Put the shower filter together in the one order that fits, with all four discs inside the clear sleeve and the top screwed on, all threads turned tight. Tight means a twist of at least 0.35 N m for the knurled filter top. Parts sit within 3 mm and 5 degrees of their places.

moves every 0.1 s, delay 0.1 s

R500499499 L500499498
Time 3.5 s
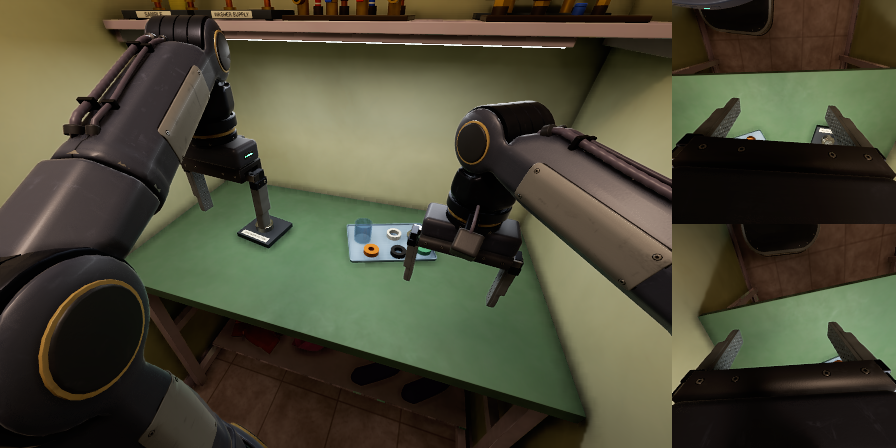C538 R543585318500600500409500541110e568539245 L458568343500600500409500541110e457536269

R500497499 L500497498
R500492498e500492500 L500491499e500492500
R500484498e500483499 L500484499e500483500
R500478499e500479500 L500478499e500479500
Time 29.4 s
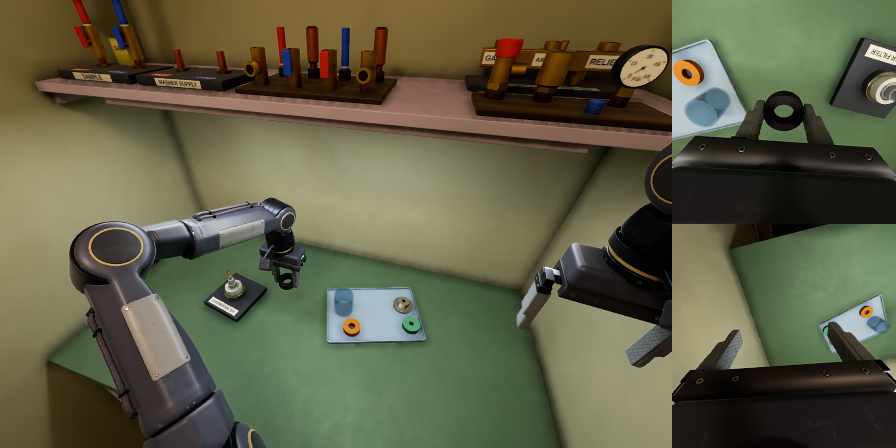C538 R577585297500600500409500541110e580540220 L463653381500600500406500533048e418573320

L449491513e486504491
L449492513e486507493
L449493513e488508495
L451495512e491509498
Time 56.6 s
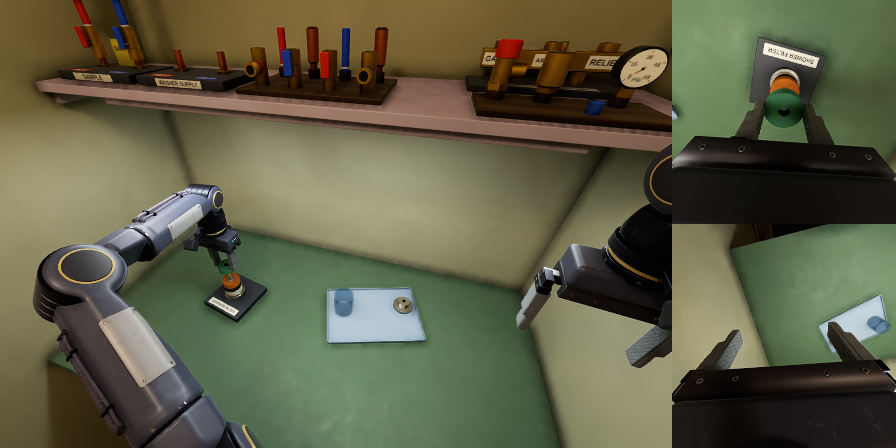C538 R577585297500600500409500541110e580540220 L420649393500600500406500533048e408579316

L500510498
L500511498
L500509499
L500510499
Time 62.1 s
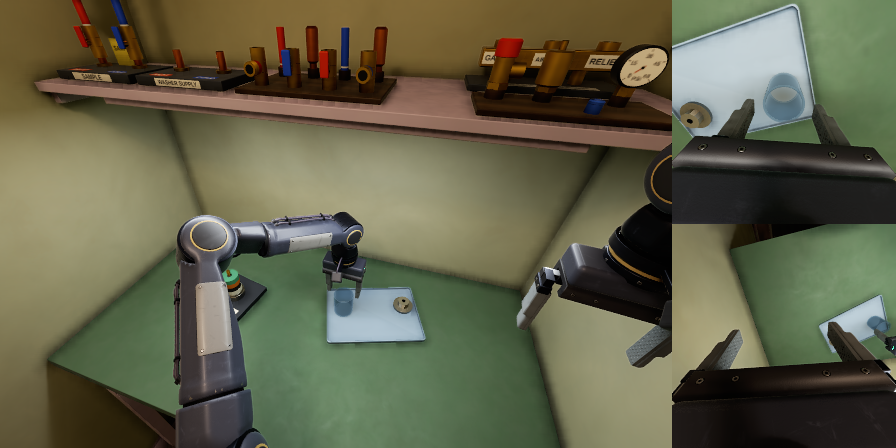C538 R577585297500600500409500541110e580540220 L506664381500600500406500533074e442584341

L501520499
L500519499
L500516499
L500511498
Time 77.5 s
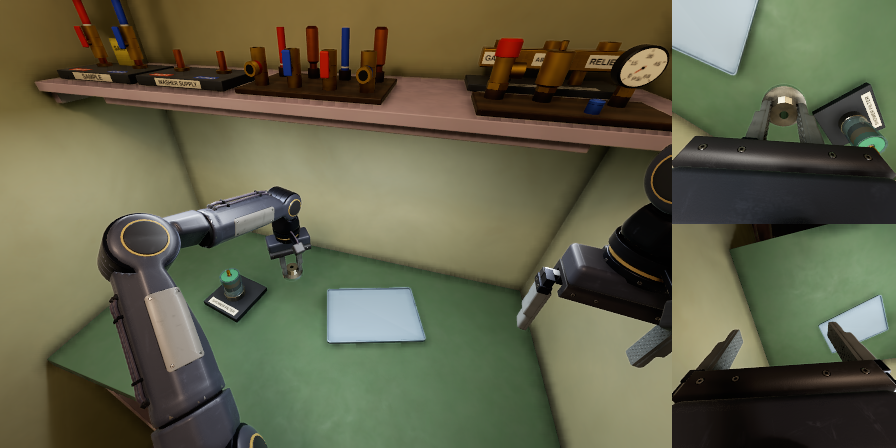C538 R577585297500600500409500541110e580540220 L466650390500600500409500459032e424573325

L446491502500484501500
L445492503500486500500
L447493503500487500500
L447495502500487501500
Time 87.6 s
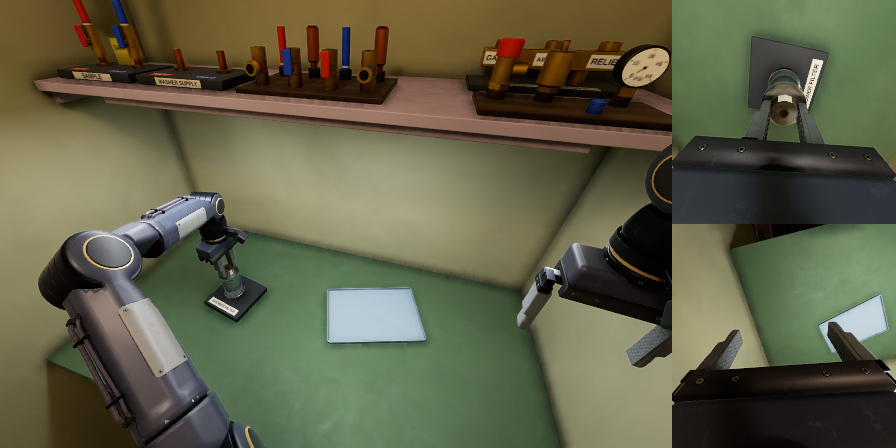C538 R577585297500600500409500541110e580540219 L419655393500600500452500412032e414574317

L502499497500557500500
L502499497500557500500e492509500
L502499497499557500500
L502499497499557500500
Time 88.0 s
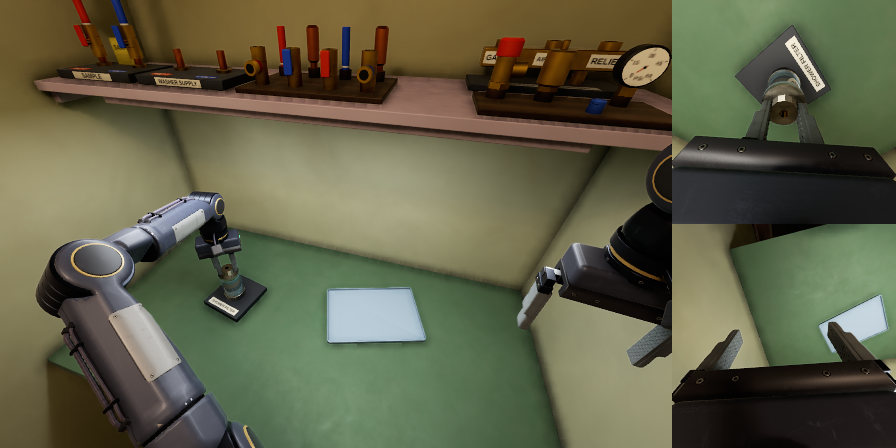C538 R577585297500600500409500541110e580540219 L420655393500600500403500476032e410578317

L502499497500558500500e492510500
L501499496500557500500
L501499497500557500500
L501499497500556501500e493511500
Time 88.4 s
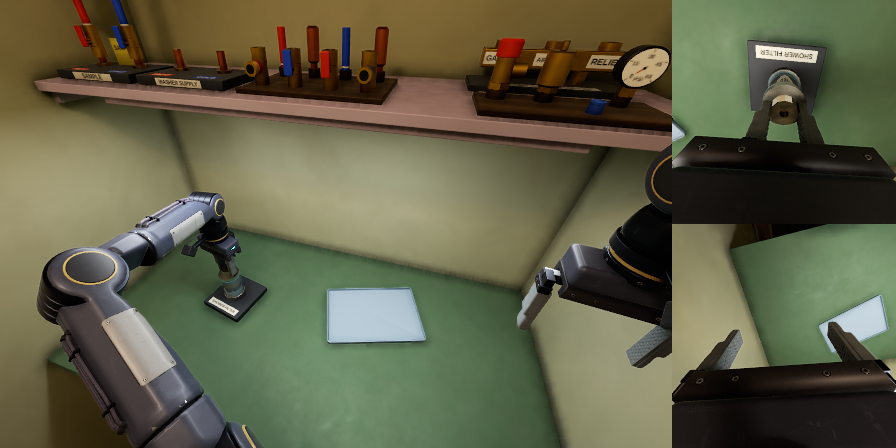C538 R577585297500600500409500541110e580540219 L420655393500600500418500557032e407582316

L501499497500557501500
L501499497500557500500
L501499497500557500500e494510500
L501499497500557500500
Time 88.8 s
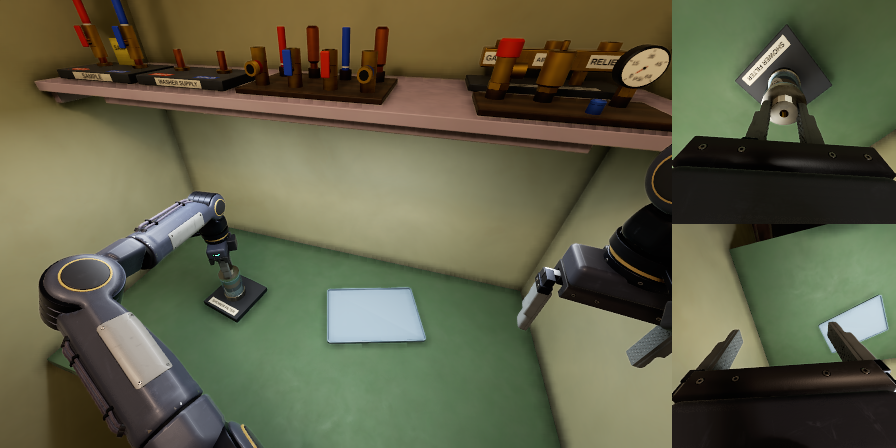C538 R577585297500600500409500541110e580540219 L420655393500600500487500599032e405585317

L501499497500557500500
L501499497500557500500e495510500
L501499498500557500500
L501499498500557500500
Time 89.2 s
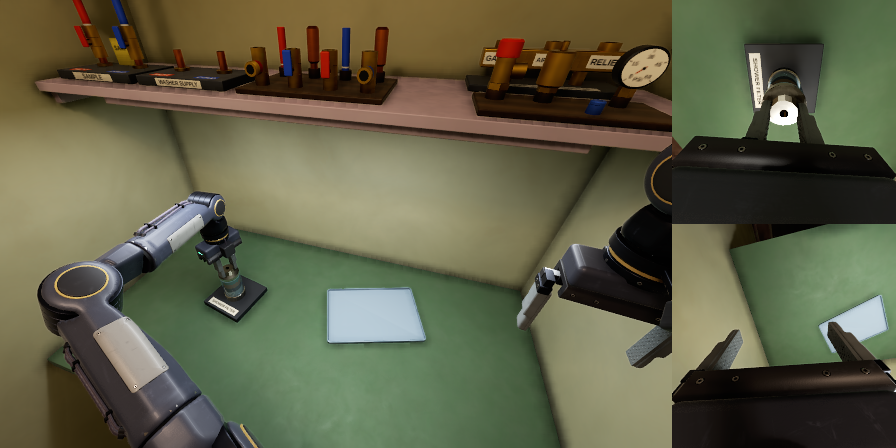C538 R577585297500600500409500541110e580540219 L420655393500600500564500577032e403589317

L501499498500552500500e496509500
L501499498500544500511
L501499498500528500500
L501499498500512500500
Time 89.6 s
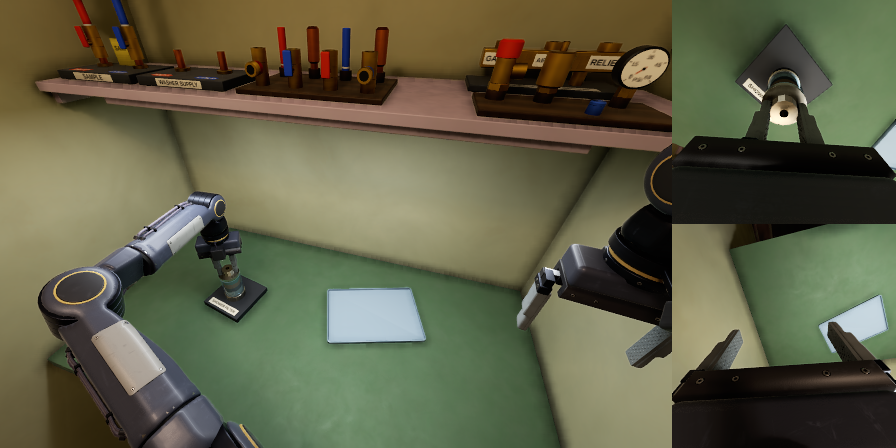C538 R577585297500600500409500541110e580540220 L420655393500600500598500518032e401592317

hold
hold
hold
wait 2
L501499499500477500500
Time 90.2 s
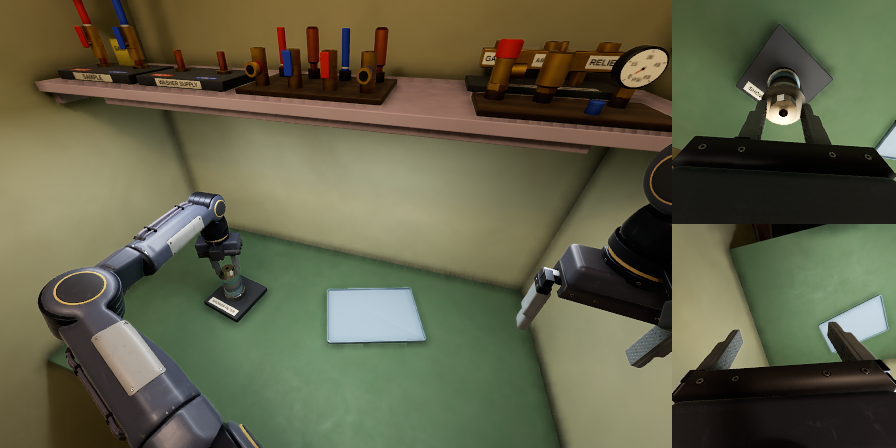C538 R577585297500600500409500541110e580540220 L420655393500600500599500512043e401593317

L501499499500454500500e502496500
L500498499501447500500
L500499499501446500500
L500499499500445500500e504493500
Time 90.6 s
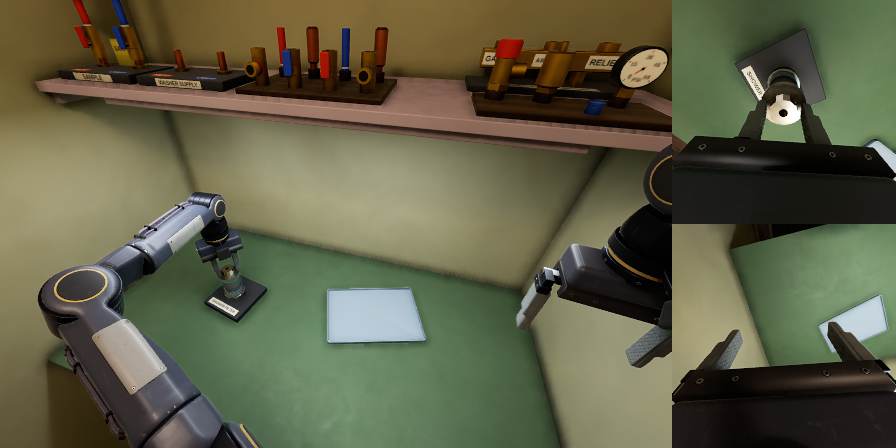C538 R577585297500600500409500541110e580540220 L420656393500600500578500562043e402591317

L501499499500445500500
L500498498500445500500e504493500
L501498498500444500500
L501499499500444500500
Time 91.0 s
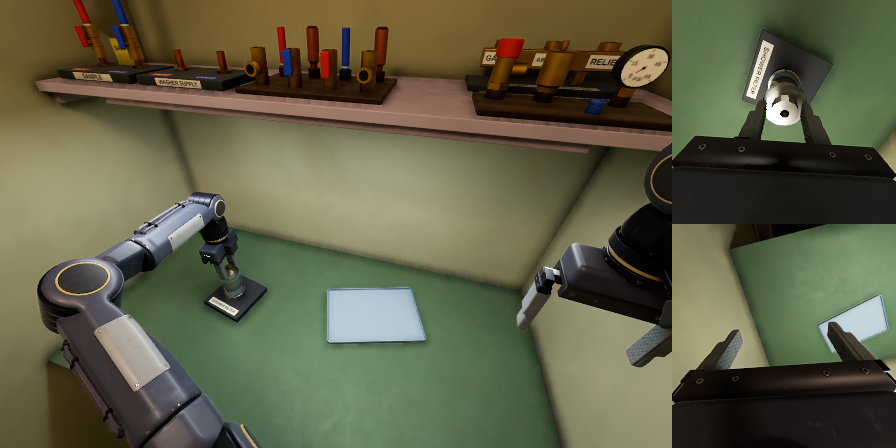C538 R577585297500600500409500541110e580540220 L420655393500600500508500600043e403587316

L501499499500445500500e505493501
L500499499500445500500
L499499498500444500500
L501498499500446500500e505493501
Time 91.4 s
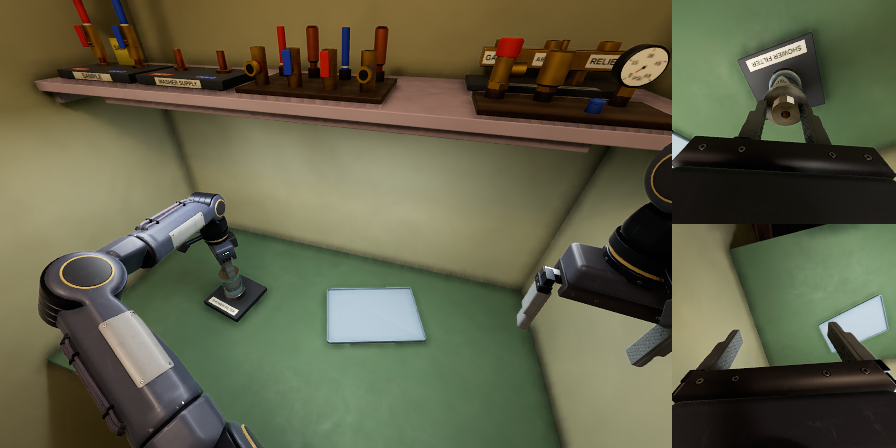C538 R577585297500600500409500541110e580540220 L420655393500600500438500579043e406583317

L501498499500445500500
L500499499500445500500
L501499499500445500500e506493501
L501499498500444500500
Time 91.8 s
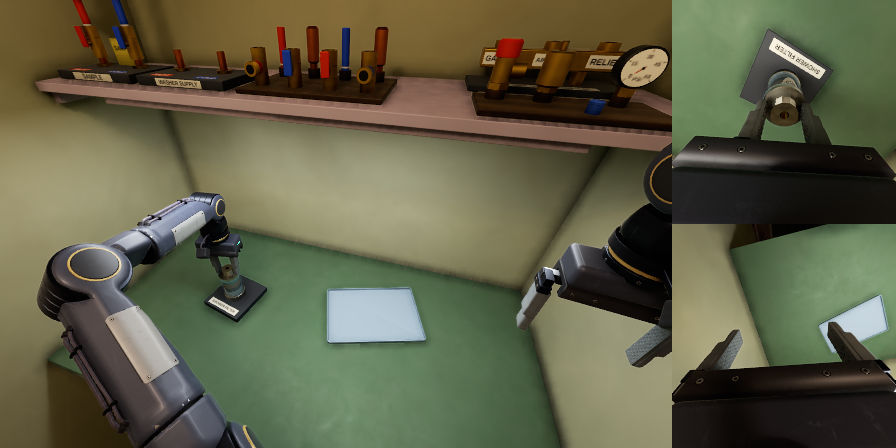C538 R577585297500600500409500541110e580540220 L420655393500600500400500508043e409579317

L500499498500445500500
L501498499501446500500e506494501
L500498499500445500500
L500499499500444500500
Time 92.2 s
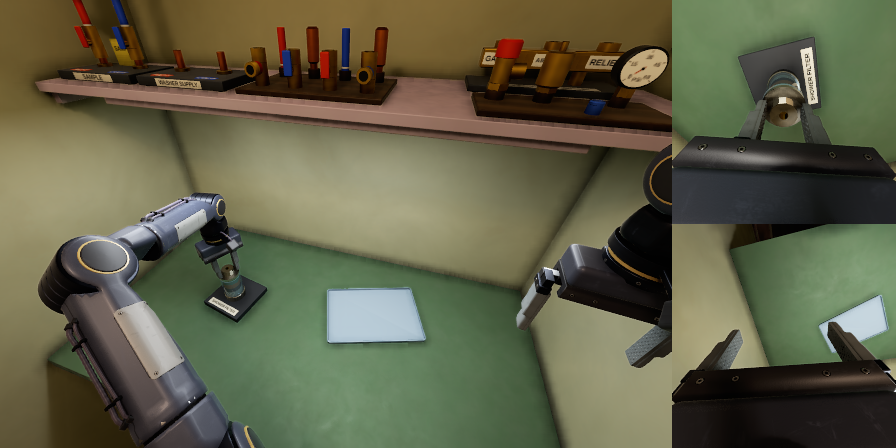C538 R577585297500600500409500541110e580540220 L420655393500600500434500424043e411576317

L501498499500445500500
L501499498500446500500e507494501
L500499499500444500500
L500499499500445500500
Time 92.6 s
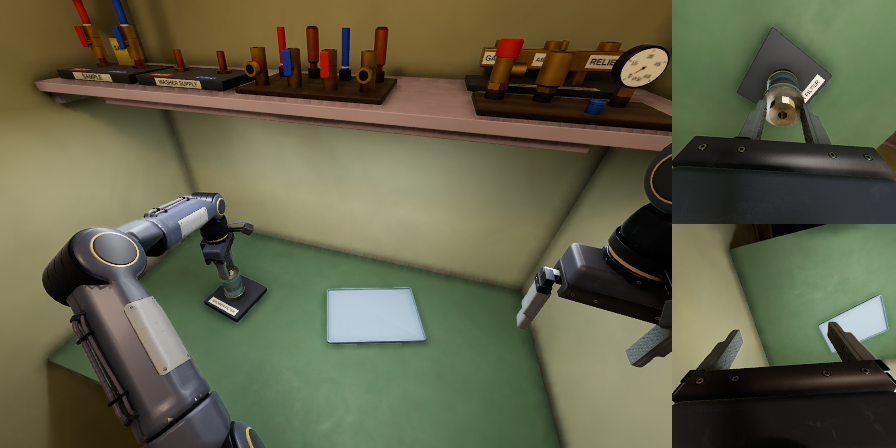C538 R577585297500600500409500541110e580540220 L420655393500600499502499400043e415573318

L500498499501445501500e507494501
L501499498500449501500
L501499499500455500484
L500498500501472500500
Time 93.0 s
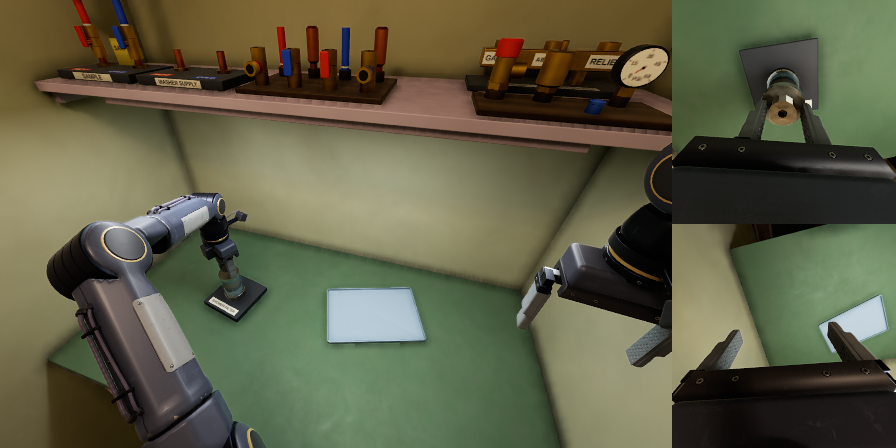C538 R577585297500600500409500541110e580540220 L420655393500600499580500441043e418571319

L500498499501489500500
hold
hold
hold
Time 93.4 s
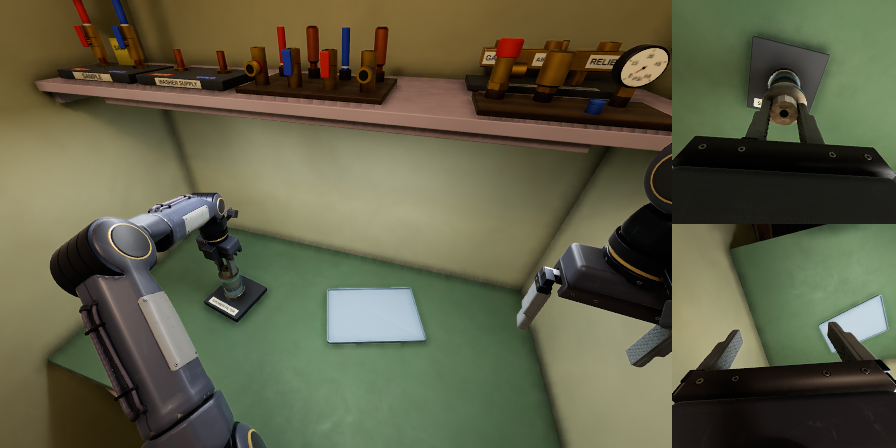C538 R577585297500600500409500541110e580540220 L420655393500600500593500463032e420569319

hold
L502499498499500500494
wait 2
L501499498500524500500
L501499498500547500500e491507499
L502499498499555500500
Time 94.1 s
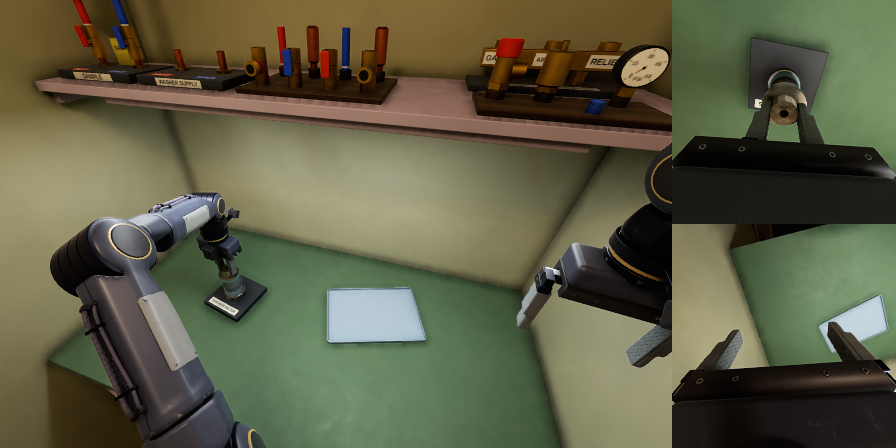C538 R577585297500600500409500541110e580540220 L420655393500600500587500451032e420570319

L502499498499556500500
L502499498500557500500e490508499
L502499498500557500500
L502499498500556500500
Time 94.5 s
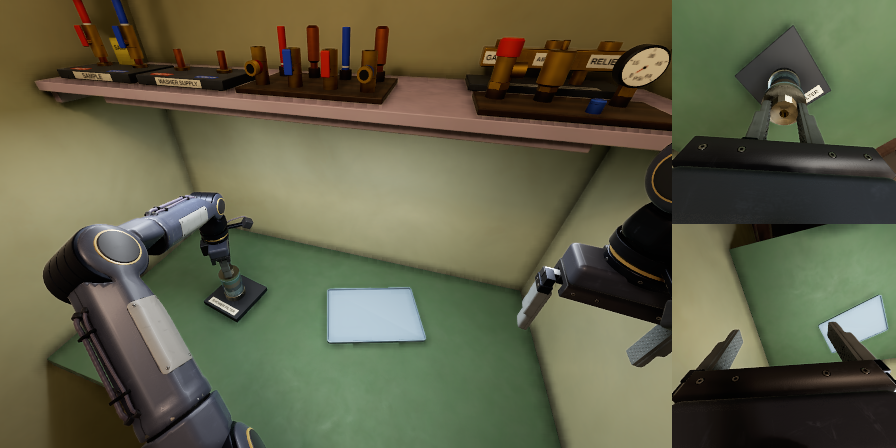C538 R577585297500600500409500541110e580540220 L420655393500600500534500406032e415573318

L502499497500557500500e492508500
L502499497500557500500
L502499497500556500500
L502499497500556500500e491510500
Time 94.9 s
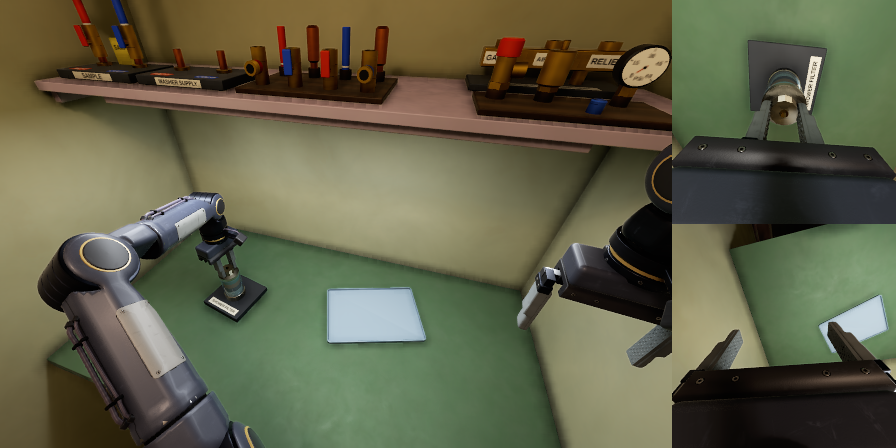C538 R577585297500600500409500541110e580540219 L420655393500600500453500412032e412576317

L502499497500557500500
L502499497500557500500
L502499497500556500500e493509500
L502499497500558500500
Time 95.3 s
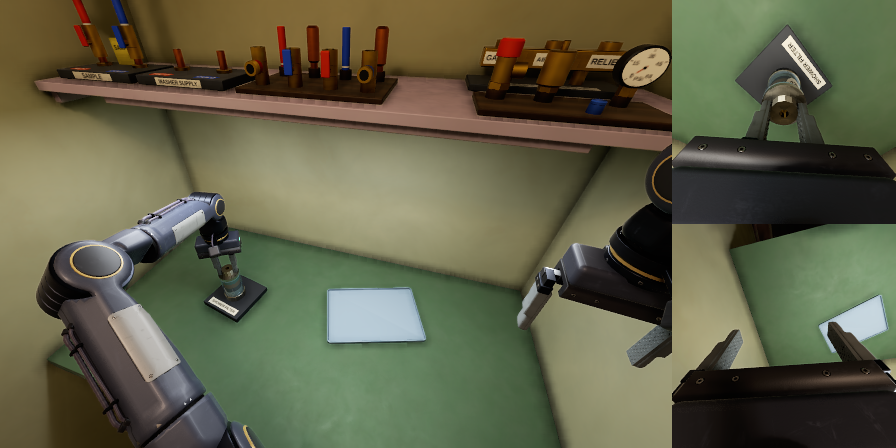C538 R577585297500600500409500541110e580540219 L420655393500600500401500485032e409579317

L501499497500557500500
L501499497500556500500e493510500
L501499497500556500500
L501499497500556500500e493511500
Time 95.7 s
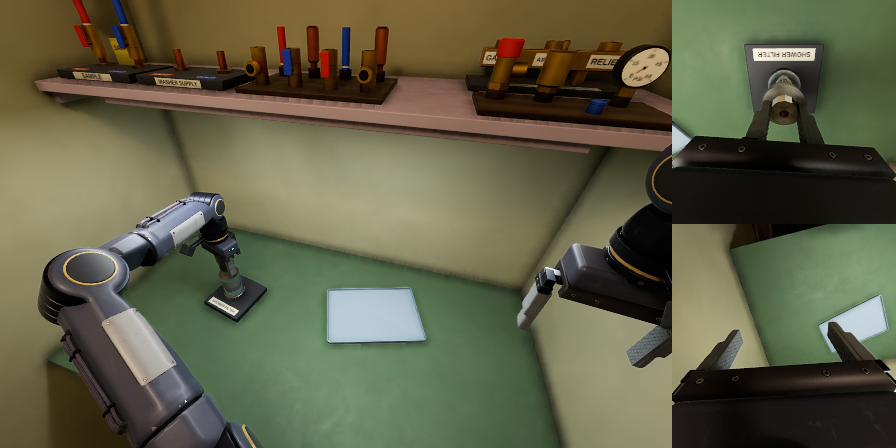C538 R577585297500600500409500541110e580540219 L420655393500600500423500564032e406583317

L501499497500557500500
L501499497500557500500
L501499497500556500500e495510500
L501499497500557500500
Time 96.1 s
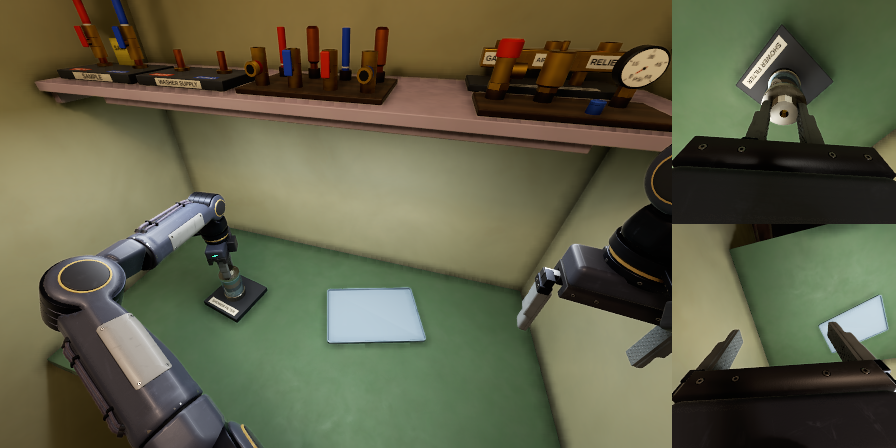C538 R577585297500600500409500541110e580540219 L420655393500600500495500600032e404586317

L501499498500557500500
L501499498500556500500e495510500
L501499498500555500500
L501499498500556500500
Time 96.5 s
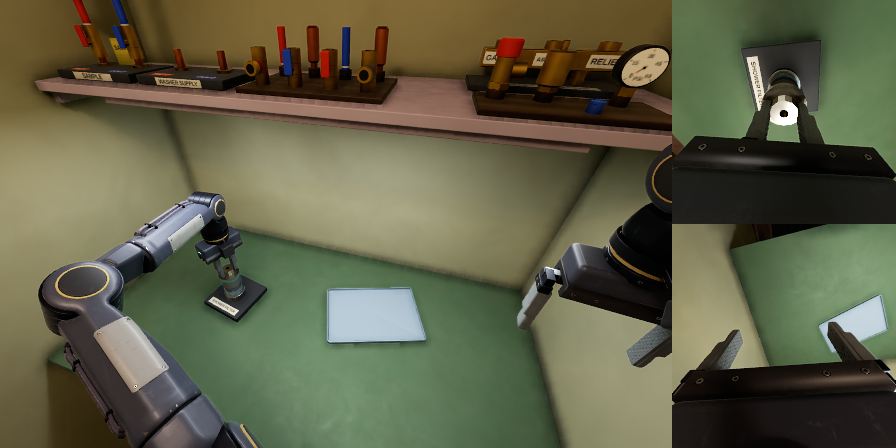C538 R577585297500600500409500541110e580540220 L420655393500600500571500571032e402590317

L501499498500551500511e496509500
L501499498500532500500
L501499498500513499500
L501499498500504500500
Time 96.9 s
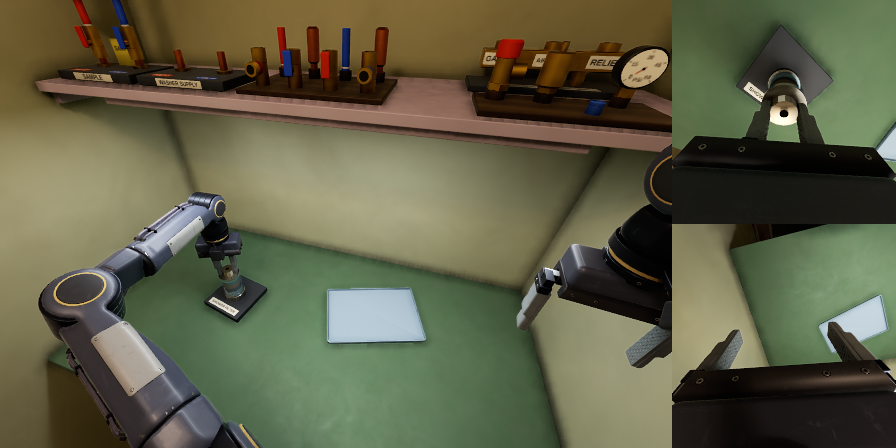C538 R577585297500600500409500541110e580540220 L420656393500600500599500514032e401594317

hold
hold
hold
hold
L501499499500477500500
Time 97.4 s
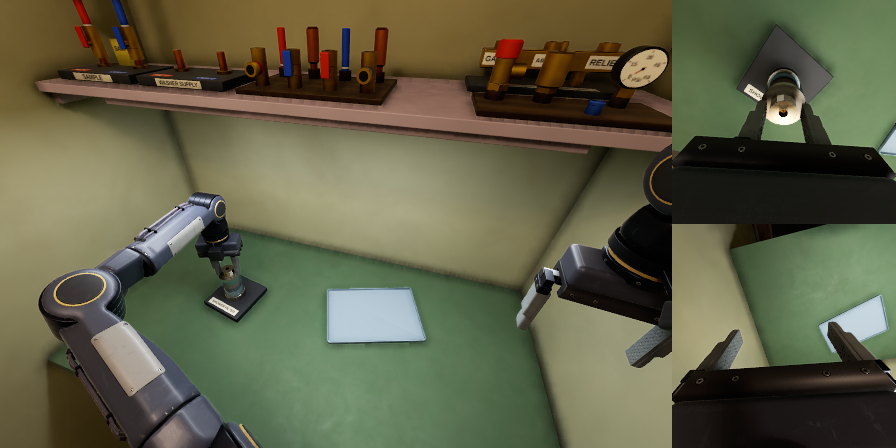C538 R577585297500600500409500541110e580540220 L420656393500600500600500507043e401594317

L501499499500454500500
L500498499501446500500e502494499
L500499499501445500500
L500499498500445500500
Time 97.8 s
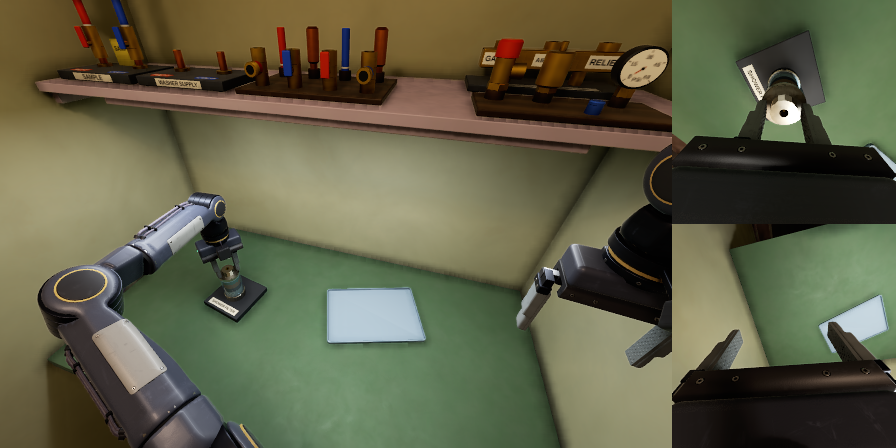C538 R577585297500600500409500541110e580540220 L420656393500600500575500566043e401591317

L501498499500445500500e504492500
L501499499500444500500
L500499499500444500500
L500499499500445500500e505493500
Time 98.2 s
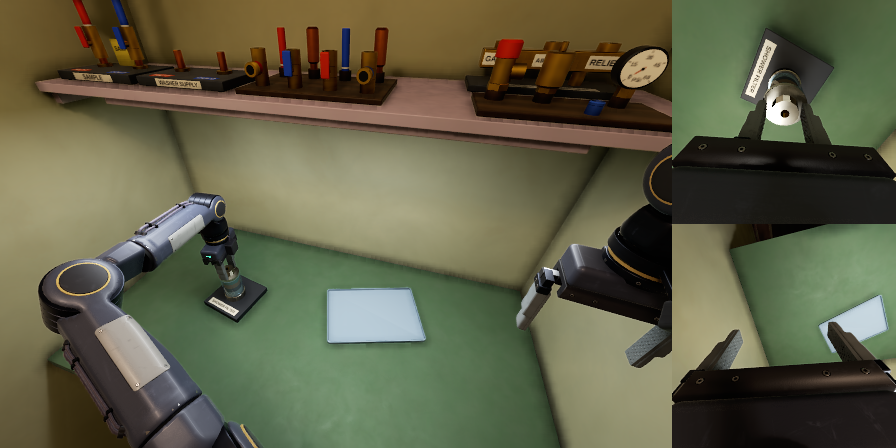C538 R577585297500600500409500541110e580540220 L420656393500600500502500600043e403588317

L501498498500444500500
L501498499500444500500e505493500
L501498499500445500500
L500499499500445500500
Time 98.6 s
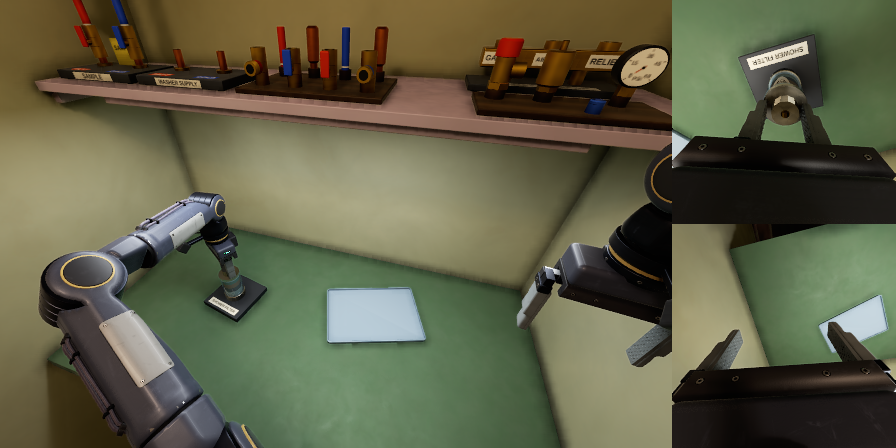C538 R577585297500600500409500541110e580540220 L420655393500600500434500575043e405584317

L500499499500445500500e505492500
L500499498500444500500
L501499498500445500500e506493501
L501499499500445500500
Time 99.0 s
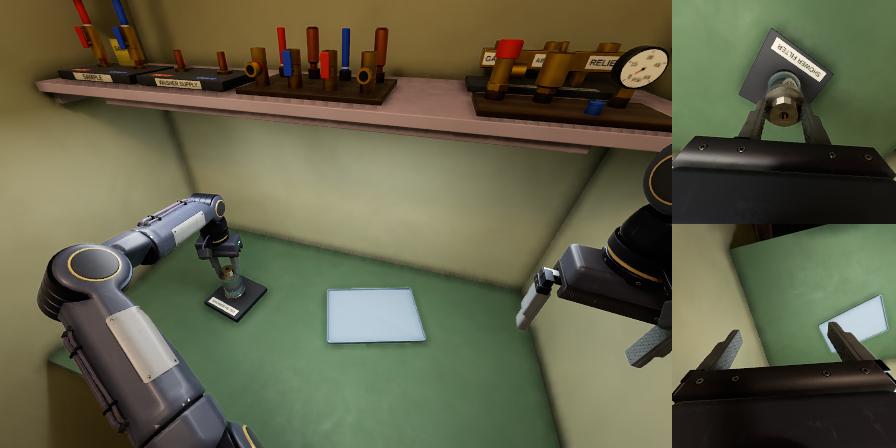C538 R577585297500600500409500541110e580540220 L420656393500600500400500502043e408580317

L500499499500445500500
L500498499500444500500e506493501
L501498499500445500500
L501499499500444500500
